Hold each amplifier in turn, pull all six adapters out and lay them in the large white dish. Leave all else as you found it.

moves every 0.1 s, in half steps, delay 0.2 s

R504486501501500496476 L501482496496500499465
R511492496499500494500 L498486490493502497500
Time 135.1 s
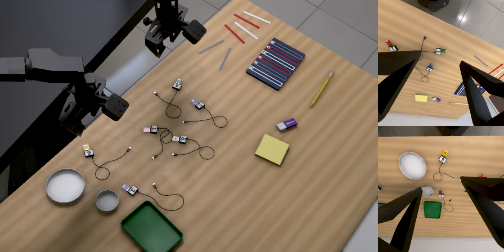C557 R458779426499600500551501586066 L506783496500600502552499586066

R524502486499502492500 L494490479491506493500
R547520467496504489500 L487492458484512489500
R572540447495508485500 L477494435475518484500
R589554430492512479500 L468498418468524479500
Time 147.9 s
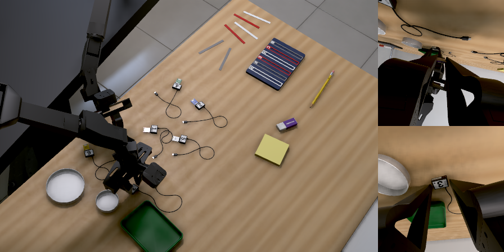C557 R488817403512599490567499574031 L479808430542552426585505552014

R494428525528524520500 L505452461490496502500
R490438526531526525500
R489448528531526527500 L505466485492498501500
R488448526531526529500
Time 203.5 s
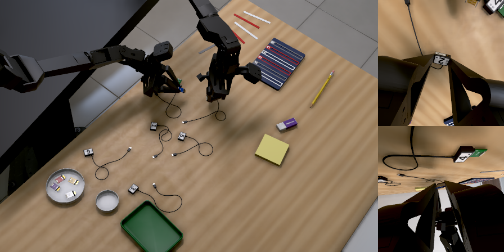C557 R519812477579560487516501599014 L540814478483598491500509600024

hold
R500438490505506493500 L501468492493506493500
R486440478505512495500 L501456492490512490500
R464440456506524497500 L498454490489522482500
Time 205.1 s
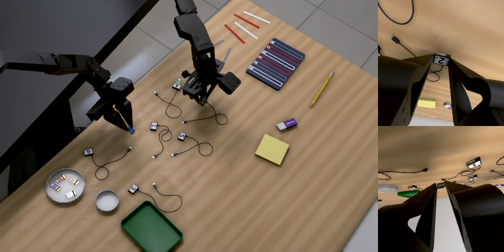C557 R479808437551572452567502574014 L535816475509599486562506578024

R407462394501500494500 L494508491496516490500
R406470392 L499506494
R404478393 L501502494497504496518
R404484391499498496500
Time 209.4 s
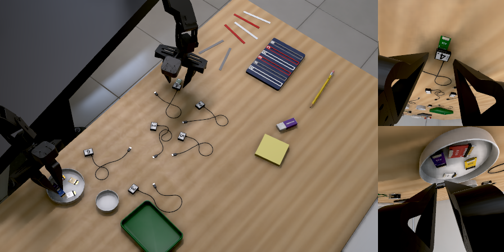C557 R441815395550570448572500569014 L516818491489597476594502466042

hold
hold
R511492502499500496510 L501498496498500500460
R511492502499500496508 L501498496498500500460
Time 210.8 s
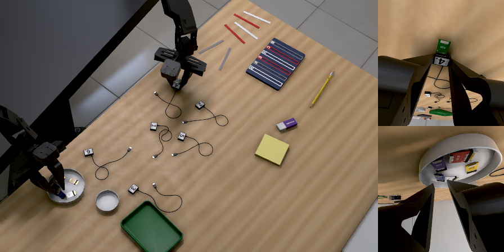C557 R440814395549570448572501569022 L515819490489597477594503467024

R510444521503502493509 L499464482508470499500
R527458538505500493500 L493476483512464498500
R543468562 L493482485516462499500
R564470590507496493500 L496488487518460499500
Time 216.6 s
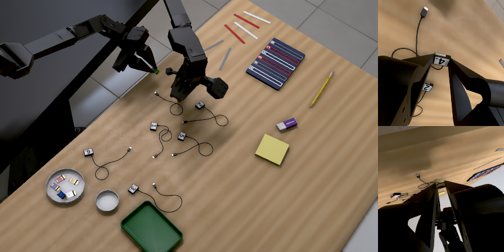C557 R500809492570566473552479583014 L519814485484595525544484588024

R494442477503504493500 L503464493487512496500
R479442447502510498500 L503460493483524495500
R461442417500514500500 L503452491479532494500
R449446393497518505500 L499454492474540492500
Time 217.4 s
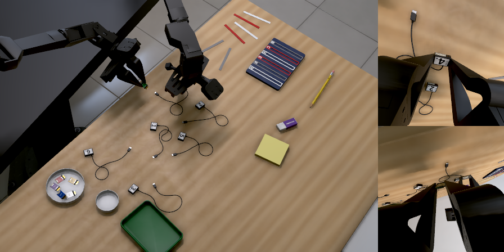C557 R487809471560570461564488576014 L518815487491598518568493573024

R423454382496512503500 L501464496473544495500
R425450381500508500500 L499466494473544495500
R426450381 L499466494473546495500
R430454376 L497466494473544495500
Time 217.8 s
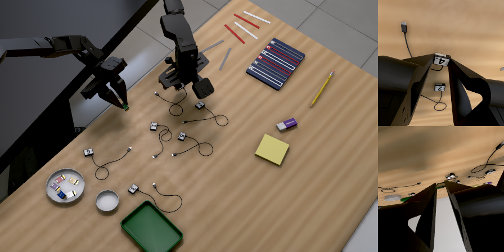C557 R475808454553571453570494571014 L518815488495599511583498556024

R429460374501500494500 L497466494473544495500
R427470375 L499466494475544494500
R426478377 L501466494475544494500
R424488377 L503466495475542494500
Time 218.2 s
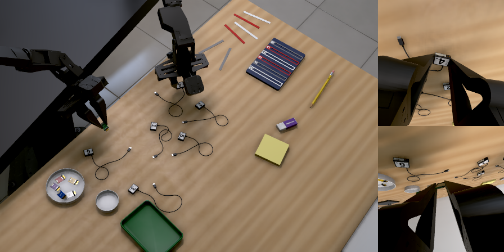C557 R463804434552571452572495570014 L517816489498600501594502533024

R424498379 L503466495473542495500
R428504387 L503466495473542495500
R435510398499498496500 L503468495473542495500
R452514425 L503468495475542494500
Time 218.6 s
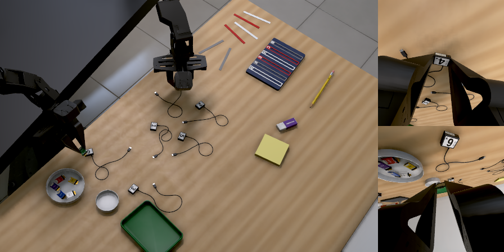C557 R449805412552571452572494569014 L517816489498600491600503504024

R469518453498498498500 L503468495475542494500
R484510478 L503470495475540494500
L503476495477534496500
L501494496483524497500
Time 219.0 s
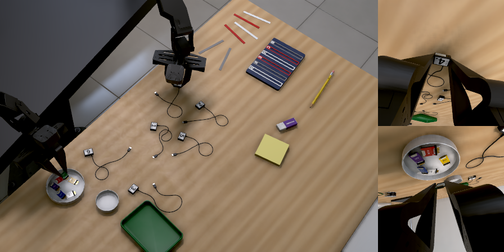C557 R442808402552570451572494569014 L516817490496598483598501481024

L502510498490514500500
R502496498 L501510496
R502496498500500500500 L504510497498502500518
hold
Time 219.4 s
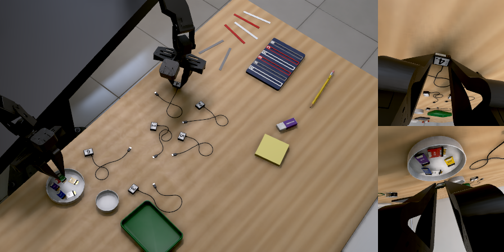C557 R442809402553570452571495570014 L516818490494597477594498467024

L504500497
hold
L502498498
L501482496496500499500
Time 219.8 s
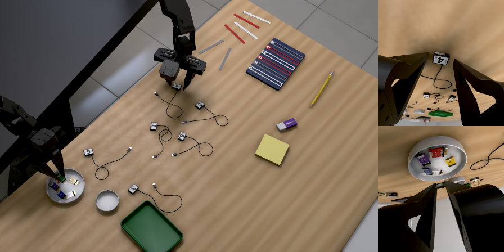C557 R441809402552570451571496570014 L516820490493597477594499467042

L505462493493500497500
L507436491
L507408491491500495500
L509374492
L509352494489500496500
L510356496
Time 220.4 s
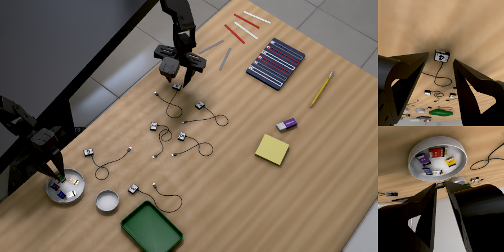C557 R441809402552570451571496570014 L516814491493597477594499467042

L508372497
L507404495491500495500
L507432493
hold
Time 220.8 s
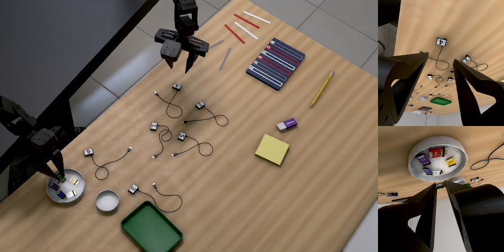C557 R441809402552570451571496570014 L516799492493597477594499466042

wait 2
R506498501
R508504501
R513514502501502496500
R517520503501504494500
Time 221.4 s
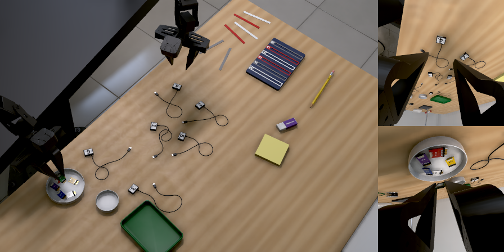C557 R441809402552570451571496570014 L516797492493597477594498466042

R519524503
R519522503499502494500
R516514501
R514504500497500496510
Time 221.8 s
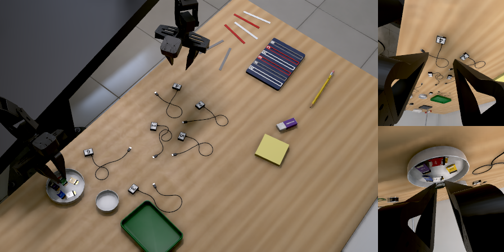C557 R442814402552570451573494568014 L516797492493597477594498466042

R513496502499500496508
R511494502499500496500
hold
hold
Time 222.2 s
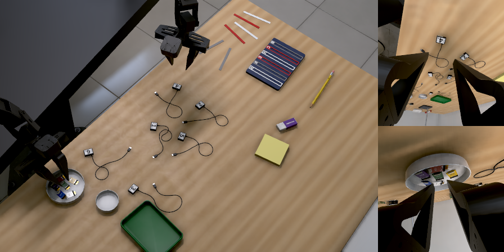C557 R443816402552569450573494568022 L516797492493597477594498466042

hold
R507480505
R505466507501500494500
R502444510
R500424512503500493500
R496402513503500495500
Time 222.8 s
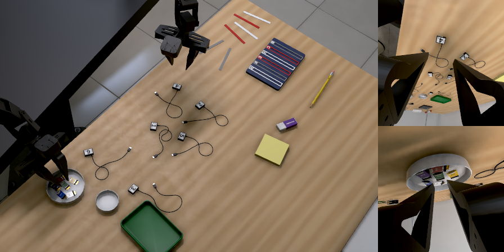C557 R442813402552569450573494568022 L516797492493597477594498466042

R496386513505502495531
R502382512
R504394511507504493500
R506424509
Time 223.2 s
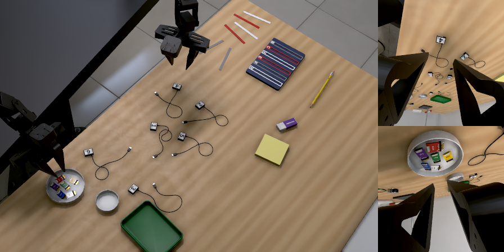C557 R441802403552570450572496569048 L516797492493597477594498466042

R507452507505502495500
R509470507
hold
hold
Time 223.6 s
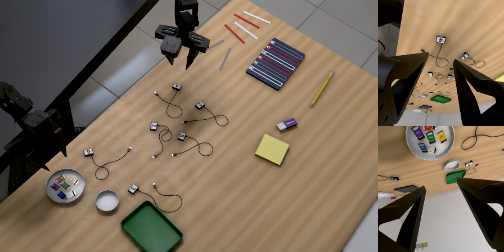C557 R440792404551571451573494568053 L516797492493597477594498466042

hold
hold
hold
hold
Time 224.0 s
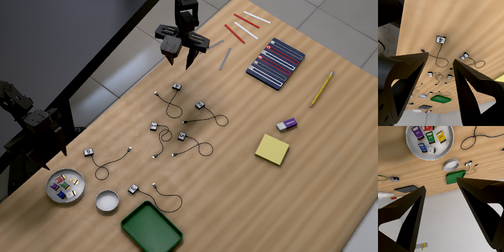C557 R440792404551571451573494568053 L516797492493597477594498466042

hold
hold
hold
hold
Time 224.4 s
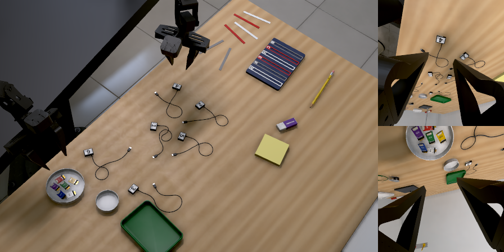C557 R440792404551571451573494568053 L516797492493597477594498466042

hold
hold
hold
hold
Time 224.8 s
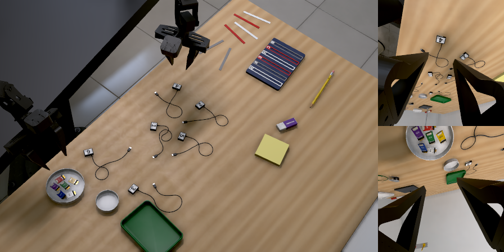C557 R440792404551571451573494568053 L516797492493597477594498466042

done
